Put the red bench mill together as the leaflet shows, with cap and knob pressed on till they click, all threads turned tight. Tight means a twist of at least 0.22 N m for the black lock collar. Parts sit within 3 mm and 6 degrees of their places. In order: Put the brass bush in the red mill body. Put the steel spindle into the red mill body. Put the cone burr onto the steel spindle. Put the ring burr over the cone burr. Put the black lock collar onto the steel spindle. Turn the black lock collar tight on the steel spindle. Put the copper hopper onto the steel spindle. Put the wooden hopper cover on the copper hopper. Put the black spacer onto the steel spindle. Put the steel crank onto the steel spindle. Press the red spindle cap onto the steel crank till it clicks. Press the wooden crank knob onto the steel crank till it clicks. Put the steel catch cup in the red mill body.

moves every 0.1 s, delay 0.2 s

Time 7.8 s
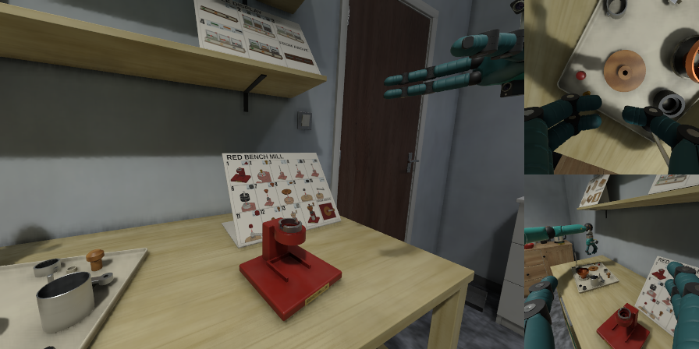C508 R557473316402507519518495598126t500425646i512574647m488574647e613516249 L351536314502600506573502432021t500520629i512481631m488481631e363485237

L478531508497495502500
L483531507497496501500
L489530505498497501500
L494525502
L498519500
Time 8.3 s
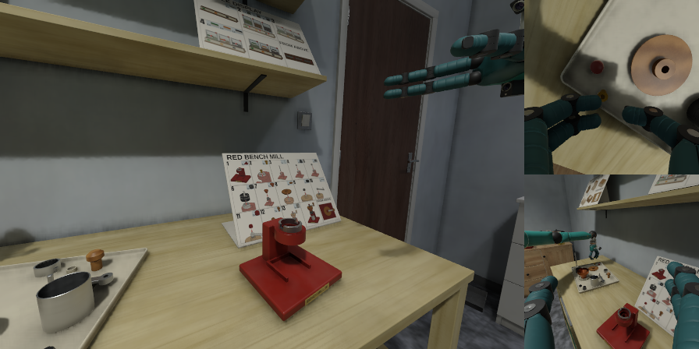C508 R557473316402507519518495598126t500425646i512574647m488574647e613516249 L341553318501600500579499438022t500520629i512481631m488481631e369494248

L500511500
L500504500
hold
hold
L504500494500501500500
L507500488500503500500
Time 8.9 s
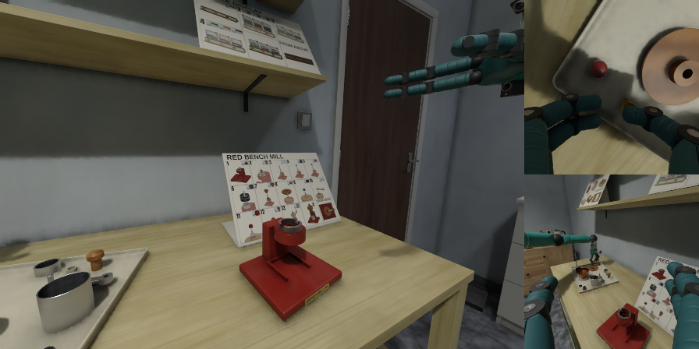C508 R557473316402507519518495598126t500425646i512574647m488574647e613516249 L340559318500600500579500439022t500520629i512481631m488481631e369496249

L508500487500503500500
L507500490500502500500
L504500494
hold
hold
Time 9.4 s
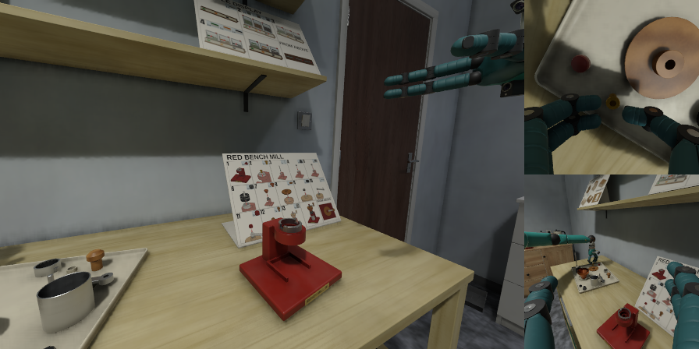C508 R557473316402507519518495598126t500425646i512574647m488574647e613516249 L343559313499600500576501436022t500520629i512481631m488481631e365495241

hold
L500501500
L501503498
L501505497500501499500
L501505498
L501505499
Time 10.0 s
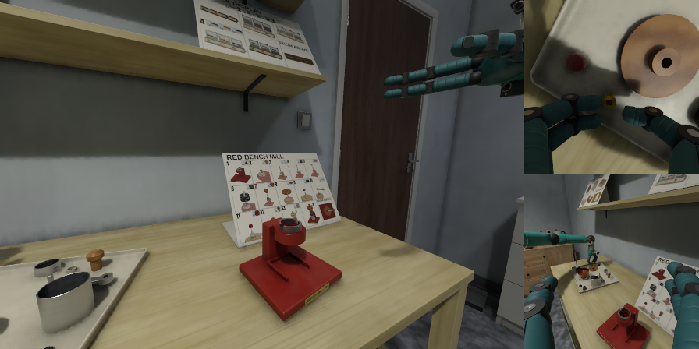C508 R557473316402507519518495598126t500425646i512574647m488574647e613516249 L344559312500600500576500436022t500520629i512481631m488481631e365495240

L500505499
L500506499
L500506500
L500506500e502508502
L500499499e500500500
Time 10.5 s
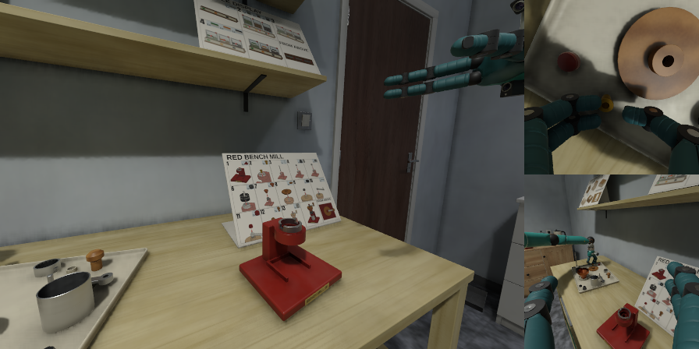C508 R557473316402507519518495598126t500425646i512574647m488574647e613516249 L344562311500600500576500435021t500520629i512482630m488481631e365497240

Le498495500
L500499500i500498501
Li500499500
L500500500
hold
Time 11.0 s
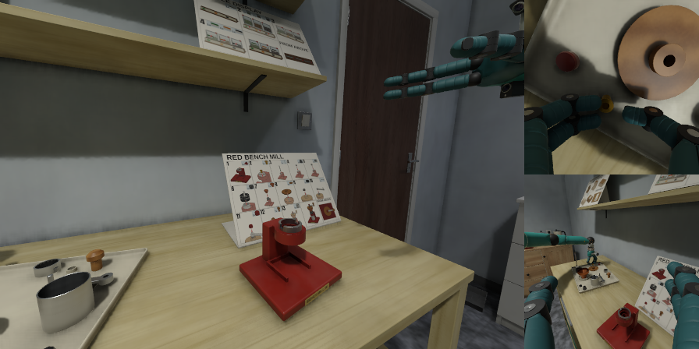C508 R557474316402507519518495598126t500425646i512574647m488574647e613516249 L344562311500600500576500435022t500520629i512481630m488481631e365496240

L499500500499503500500
L499500502499511500500
L499500503500517500500
L498499503500519500500
L498499502500516500500
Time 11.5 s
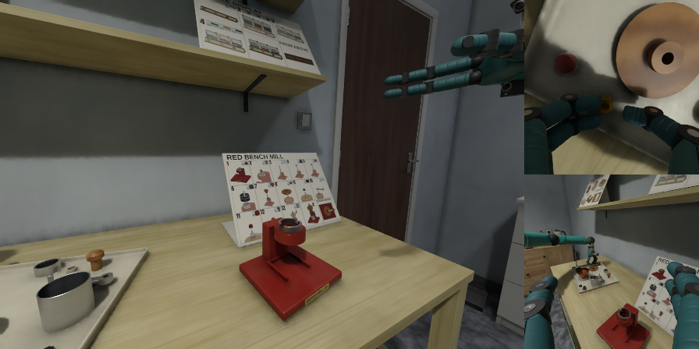C508 R557473316402507519518495598126t500425646i512574647m488574647e613516249 L344562312500600499568499427022t500520629i512481631m488481631e366496241

L499500501500509500500
hold
hold
hold
L500502500
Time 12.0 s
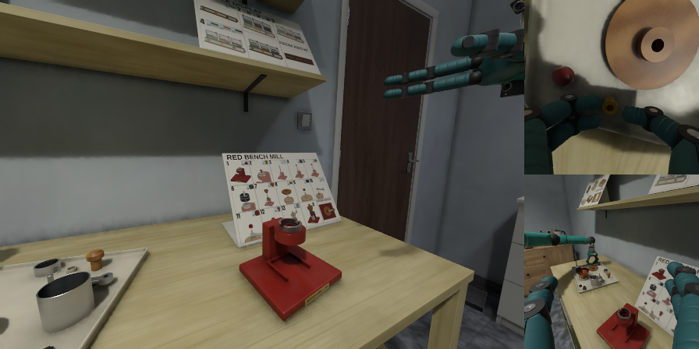C508 R557473316402507519518495598126t500425646i512574647m488574647e613516249 L343562312500600499553499415022t500520629i512481631m488481631e366496242

L500504500
L500505500
L500505500
L501505500
L501506500
L500506500501500500500
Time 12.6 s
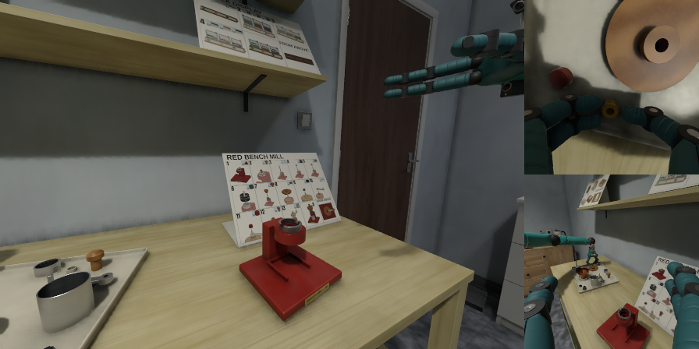C508 R557473316402507519518495598126t500425646i512574647m488574647e613516249 L343564312500600499553499415022t500520629i512481631m488481631e366497242

L500505500
L500505500
L500506500
L500506500
L500500499i500500501
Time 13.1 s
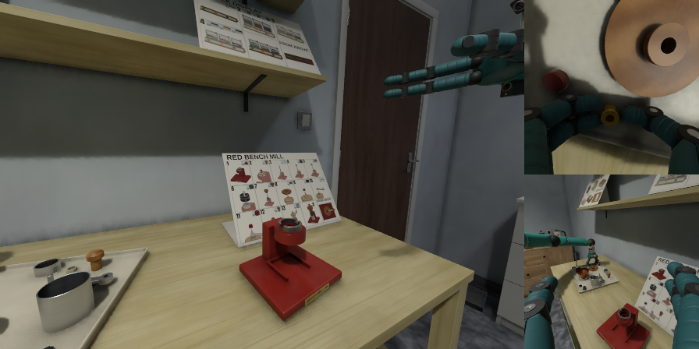C508 R557473316402507519518495598126t500425646i512574647m488574647e613516249 L343567313500600500553500415022t500520629i512481630m488482630e367499242

L500499499t500500501
L500500500m500499501
Lm500499500
hold
hold
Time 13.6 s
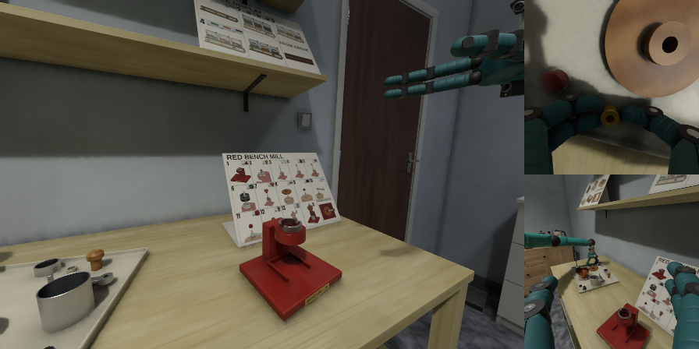C508 R557473316402507519518495598126t500425646i512574647m488574647e613516249 L343567312500600500553500416022t500520630i512481631m488481631e367498242

L500496500
L500491500i500499500
L500489501
L500490501
L499494501
L499498500
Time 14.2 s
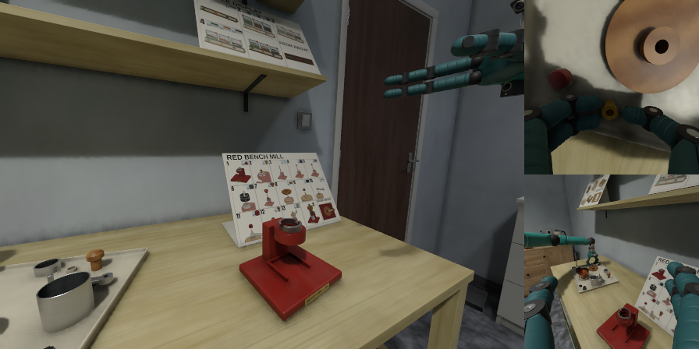C508 R557473316402507519518495598126t500425646i512574647m488574647e613516249 L343563313500600500553500416022t500520630i512481631m488481631e366496242

Li500501500
hold
Lt500496500i500504500m500504500
Lt500495500i500505500m500505500
Li500505500m500505500
Lt500496500i500505500m500505500
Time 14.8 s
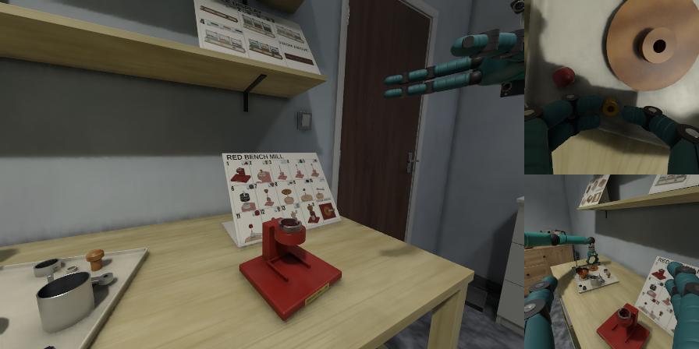C508 R557473316402507519518495598126t500425646i512574647m488574647e613516249 L343562313500600500553500415017t500517630i512483631m488483631e366496242

Li500505500m500505500
Lt500497500i500505500m500505500
Lt500497500i500505500m500505500
Lt500500498i500501499m500501499
Lt500498497i500502498m500502498
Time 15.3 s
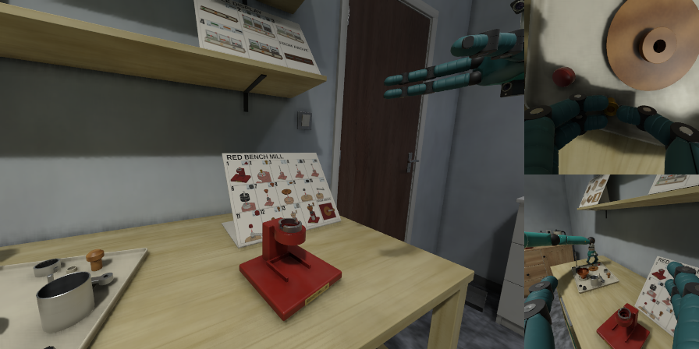C508 R557473316402507519518495598126t500425646i512574647m488574647e613516249 L343562313500600500553500415008t500514631i512489631m488489631e366496242

Lm500501498
Li500501499
hold
hold
L503492501
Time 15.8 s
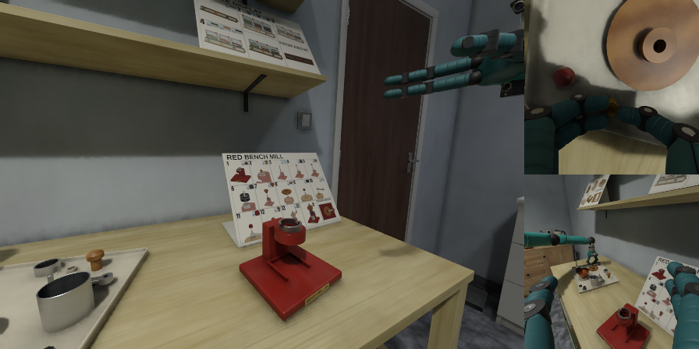C508 R557473316402507519518495598126t500425646i512574647m488574647e613516249 L343562313500600500553500415009t500514629i512489631m488489630e366496242

L507484501
L515476502
L523471503
L530465504
L535462505
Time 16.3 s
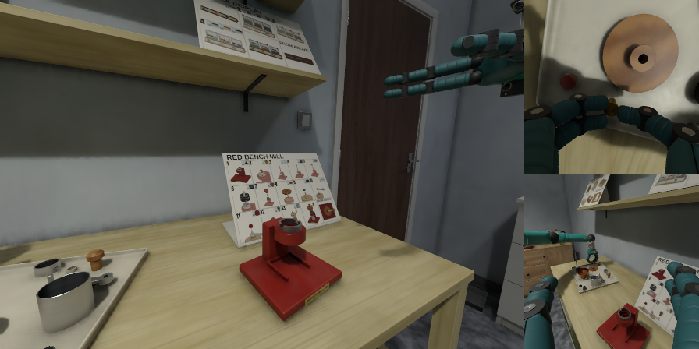C508 R557473316402507519518495598126t500425646i512574647m488574647e613516249 L350553314500600500553500415009t500514629i512489631m488489630e364491240

L539461506
L540464507500499500500
L543468507
L546473507e507501516
L549477507e508499518
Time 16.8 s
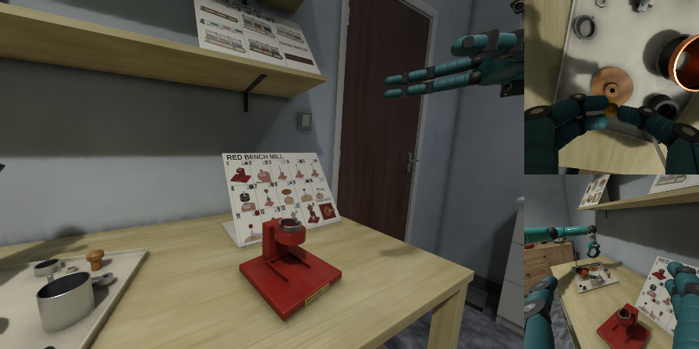C508 R557473316402507519518495598126t500425646i512574647m488574647e613516249 L371533317499600501554501416009t500514629i512489631m488489630e365484243

L551480507e509493519
L551482507500500500500e511490522
L551483508e513490523
L552487508e515489524
L553490508501501500500e517490526
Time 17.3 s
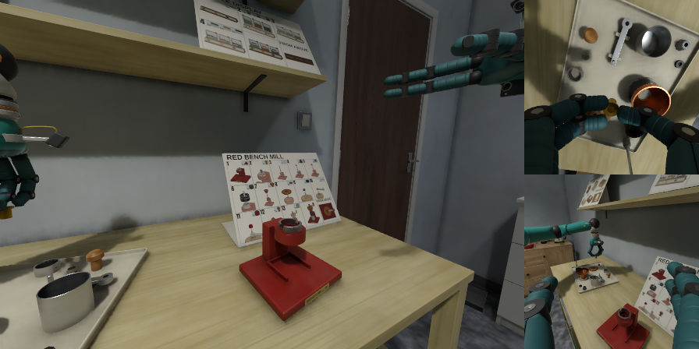C508 R557473316402507519518495598126t500425646i512574647m488574647e613516249 L399522321499600501554501416009t500514629i512489631m488489630e370481254

L554494507e519492527
L554498507e523497529
L554497508e526495528
L554500508e529497528
L554502508501500500500e531501528
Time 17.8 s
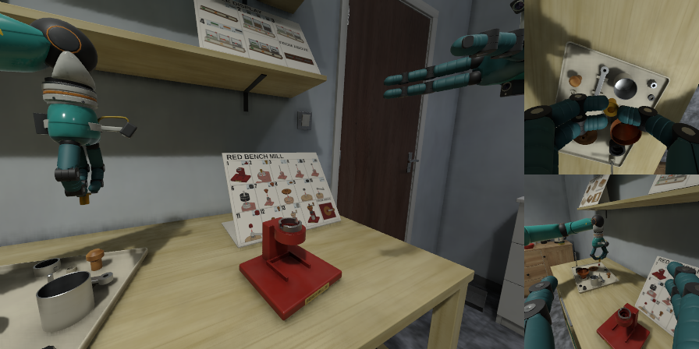C508 R557473316402507519518494598126t500425646i512574647m488574647e613516249 L429518325499600501554502416009t500514629i512489631m488489630e382476269

L554503507e533497527
L554503507e536496525
L554503508
L553506508
L554507508501500500500t500498500i500502498
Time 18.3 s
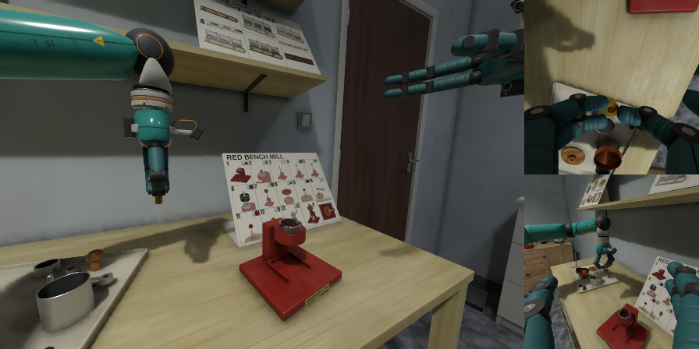C508 R557473316402507519518494598126t500425646i512574647m488574647e613516248 L458520330498600502554502416009t500514629i512489631m488489630e401476284

L554507507
L553506507
L551506507501500500500
L548505507
L543505506t500499499i500501500
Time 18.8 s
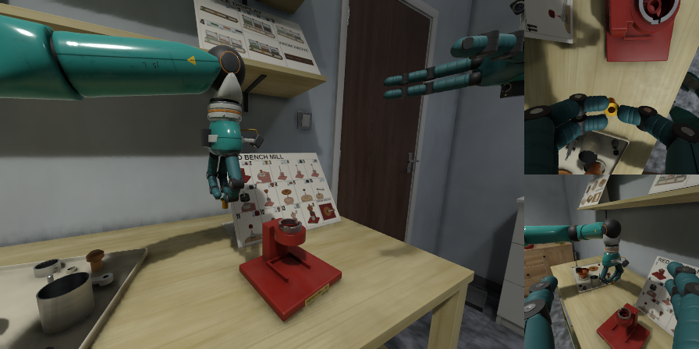C508 R557474316402507519518495598126t500425646i512574647m488574647e613516248 L488524334498600502554503416009t500515630i512489630m488489630e427478293

L538505505501500500500
L531506504
L526507503m500501500
L518509503
L510510502
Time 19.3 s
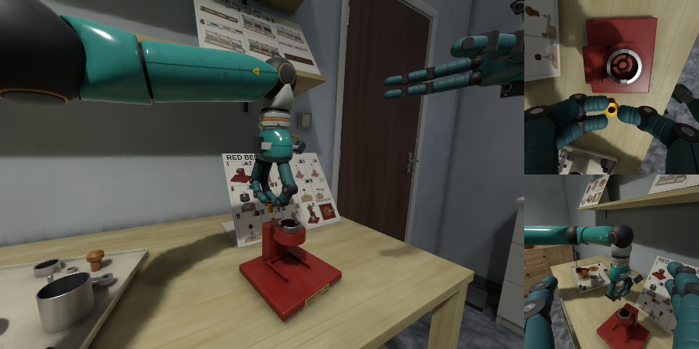C507 R559467317402507519519495598126t500425646i512574647m488574647e614510249 L508520337497600502553503416009t500515630i512489630m488489630e446471295

L504507501
Lt500498499
hold
hold
L507501502499500499500
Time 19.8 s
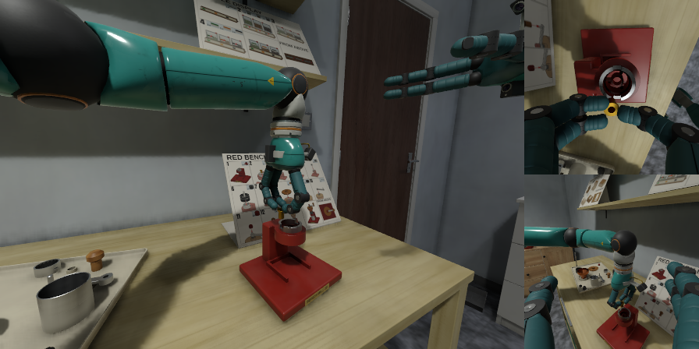C508 R557474316402507519518495598126t500425646i512574647m488574647e613516248 L510530337498600503554504416009t500515630i512489630m488489630e451479293

L514503504498500498500
L514508504
L508512503499500499500
L503512501
L500510500
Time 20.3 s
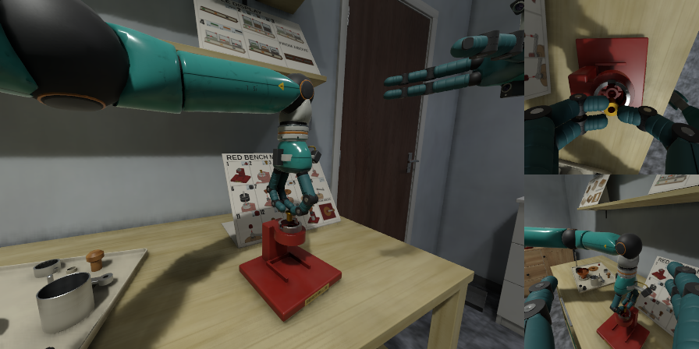C507 R559467317402507519519495598126t500425646i512574647m488574647e614510249 L517526339499600501553501415009t500515630i512489630m488489631e458472293

L500505500
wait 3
L500500500
L500501500
hold
L500501500
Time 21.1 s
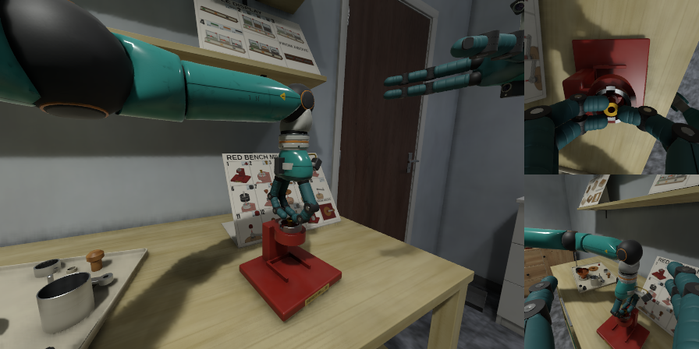C507 R559467317402507519519495598126t500425646i512574647m488574647e614510249 L517529340500600500553500415009t500515630i512489630m488489631e459475293

L500501500
hold
L499501499
hold
L499501500
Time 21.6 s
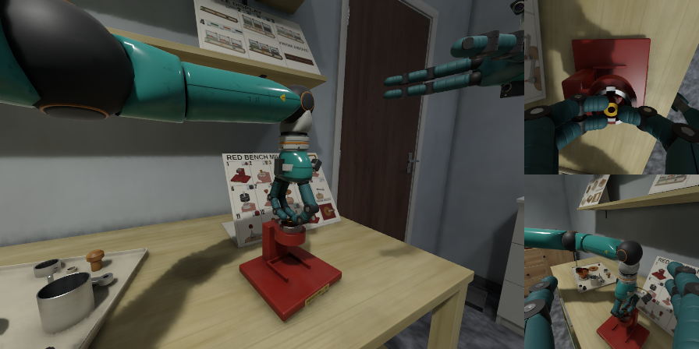C507 R559467317402507519519495598126t500425646i512574647m488574647e614510249 L517530339500600500553500415009t500515630i512489630m488489631e458475293

hold
L500502500
hold
L500501500
hold
L499501500
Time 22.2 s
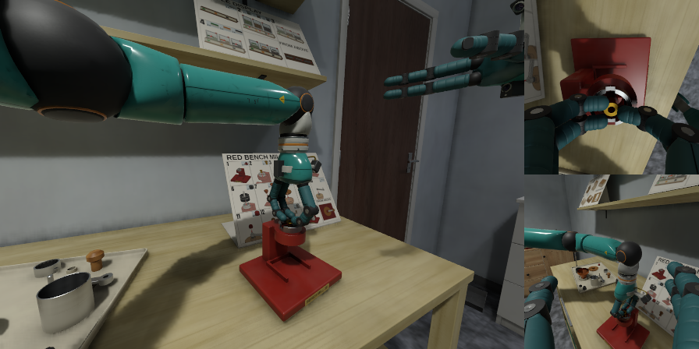C507 R559467317402507519519495598126t500425646i512574647m488574647e614510249 L517530339500600500553500415009t500515630i512489630m488489631e458475293

hold
L500501500
L500501500
L500502500
L500500500
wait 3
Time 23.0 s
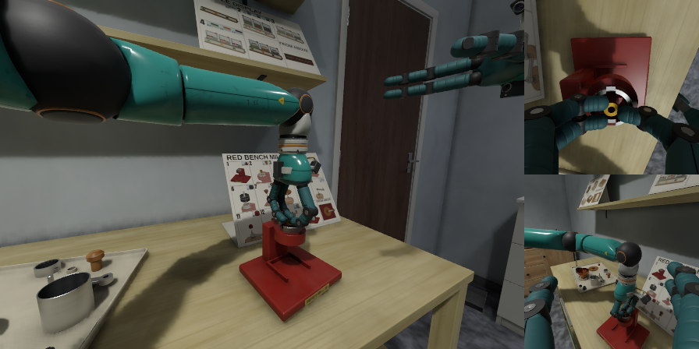C507 R559467317402507519519495598126t500425646i512574647m488574647e614510249 L517531339500600500553500415009t500515630i512489630m488489631e458476293

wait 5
L500501500
hold
L500502500
hold
hold
hold
L500501500
L501501500
hold
L501501501
L500500501t500498498i500501500m500502498
hold
L499501500
